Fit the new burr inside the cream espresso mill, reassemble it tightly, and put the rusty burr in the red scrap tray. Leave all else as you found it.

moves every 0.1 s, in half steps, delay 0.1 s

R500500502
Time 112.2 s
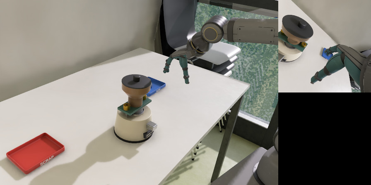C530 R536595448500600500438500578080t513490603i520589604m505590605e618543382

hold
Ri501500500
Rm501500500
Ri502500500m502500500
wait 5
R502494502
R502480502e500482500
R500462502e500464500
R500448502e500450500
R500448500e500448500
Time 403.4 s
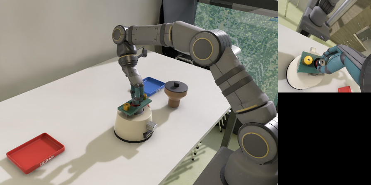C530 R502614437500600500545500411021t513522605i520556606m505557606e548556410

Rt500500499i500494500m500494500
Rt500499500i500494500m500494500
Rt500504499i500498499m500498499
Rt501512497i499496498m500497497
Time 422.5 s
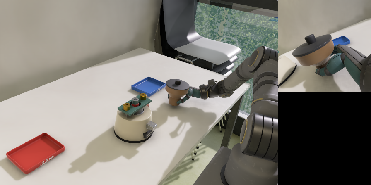C530 R545638482424534445442500581041t512512605i520565605m505567605e600571431

R500496500
hold
hold
hold
R498476500
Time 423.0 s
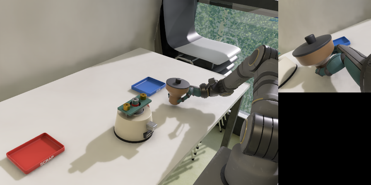C530 R545638482424534445442500581041t512512605i520565605m505567605e600571430

R496450498500498500500
R490414493500494500500
R483392485500490500500
R468382470500488500500
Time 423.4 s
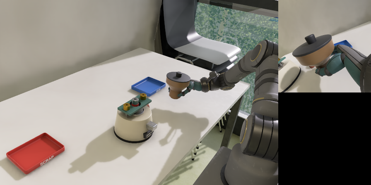C530 R543625481425534443439500580041t512512605i520565605m505567605e599563427

R453386453500486500500
R437404435500486500500
R423424422500484500500
R414450414500484500500
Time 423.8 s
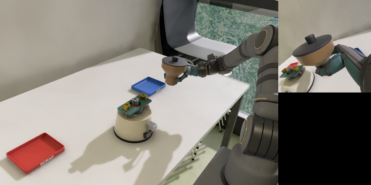C530 R535609472429534438434500575041t512512605i520565605m505567605e595553420

R408472407500484500500
R407488403500484500500
R405496403500486500500
R407500403500486500500t501523495i499489498m500489497
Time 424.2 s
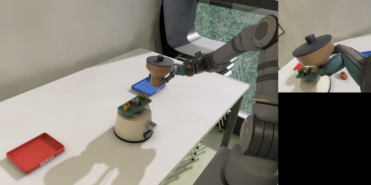C530 R519604455436534431427500568041t512512605i520565605m505567605e589545412

R410504407500486500500
R429506427500488500500
R451508450
R474506472500496500500
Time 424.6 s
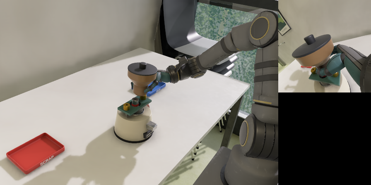C530 R505605440441534427422500562041t511512604i520565605m505567605e584542408

R485504485
R492502493
R496502498
R498500498
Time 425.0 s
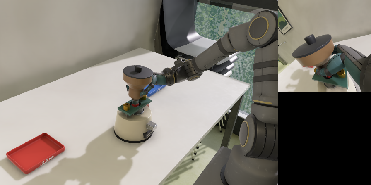C530 R502606437442534426421499561041t511512604i520565605m505567605e583541407

hold
hold
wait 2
R500506500502500496500t503522495
R502514498502500494500
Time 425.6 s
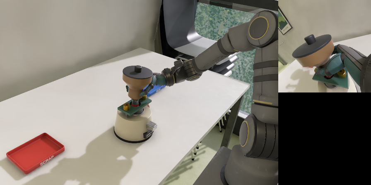C530 R502606437442534426421499561041t511512604i520565605m505567605e583541407

R502526496502500494500
R502532498
R500528500
R500520502
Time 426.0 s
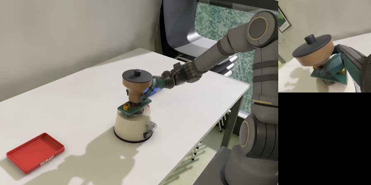C530 R502611436443537426421501561041t512512604i520565605m505567605e583543409

R498514500
R500512500
R500508500
R500504502
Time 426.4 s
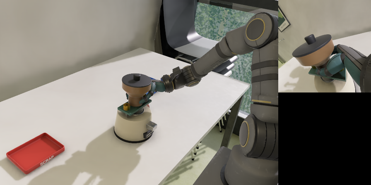C530 R502614436443537426421501561041t512512604i520565605m505567605e583544411

hold
hold
hold
R500500500t502517498i499492499m500491498
Rt501506500i500497500m500497500
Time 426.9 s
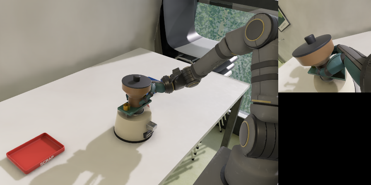C530 R502614436443537426421501561041t512512604i520565605m505567605e583544411

Rt500499500i500501500m500501500
Rt500499500
Rt500499500i500502500m500502500
Rt500498500i500502500m500502500
Rt500495500i500506500m500506500
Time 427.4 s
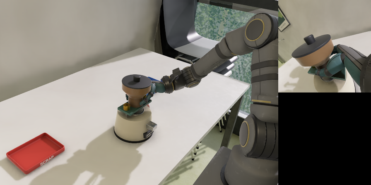C530 R502614436443537426421501561046t512509604i520567605m505569605e583544411

Rt501490500i500511500m500511500
Rt501490500i500512500m500511500
Rm500507500
hold
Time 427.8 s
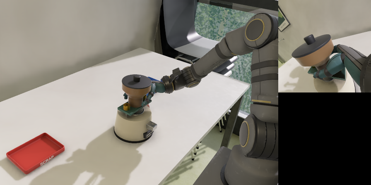C530 R502614436443537426421501561068t512499604i520579606m505580605e583544411

hold
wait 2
R511496515
R522492528
R533488542
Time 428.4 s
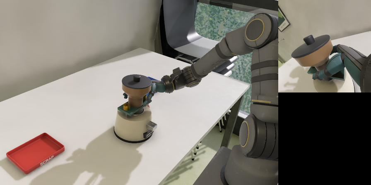C530 R504614438443537427421501561070t512498604i520580605m505580605e583544411

R537486547
R538482551
R536480553504498496500
R528476562521496483500
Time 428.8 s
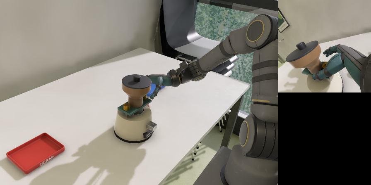C530 R510611446443537427421501561070t512498604i520580605m505580605e585545413

R517476573542492469500t500503500i500498500m500497500
R508488587566490453500t500509500i500492500m500492500
R503508594582486444500t500512500i500489500m500488500
R498544582588486442500t500512500i500489500m500488500
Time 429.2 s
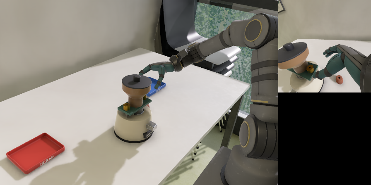C530 R513610462461572443418501557056t513504604i520574606m505574605e581544411

R496578560588486446500t500503500i500499500m500499500
R496602534578488453500t501510499i500496500m500496499
R497608514567490461500t500503500m500498500
R498590504550492472500t500506500i500496500m500495500
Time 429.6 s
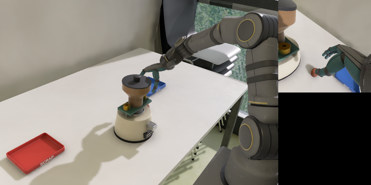C530 R514626472490598483413500550041t513514604i520568606m505568605e575543409

R498564498534496480500t500499500m500499500
R500536498519498489500
R500520498t500498500
R500510498504498496500
